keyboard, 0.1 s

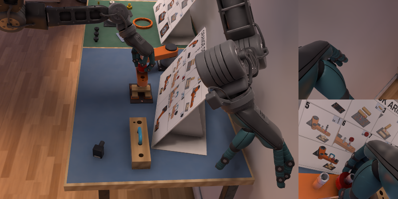R 24 729 1043, -1 100 1, 89 1 -45, 29, tips 15 24 124, 24 68 126, 6 68 125, -10 40 59. L 234 513 394, -7 96 -27, -96 1 29, 96, tips 15 12 123, 21 -106 124, 4 -106 125, -13 -107 122. Camera 1628, 4 65 76, 100 -7 0

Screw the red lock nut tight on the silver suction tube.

R> a1 s1 e9 x15 middle 0 -2 1 ring 0 0 -1
